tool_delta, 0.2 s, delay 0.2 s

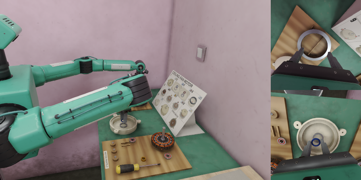R -56 590 889, 0 100 0, -47 0 88, 33. L 40 554 1190, 0 100 -1, 68 0 -74, 85. Base. Camera 651, 1 41 91, 100 -2 0

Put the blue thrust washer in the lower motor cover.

R501509510499500500495 L500501500500500500500 B500500500
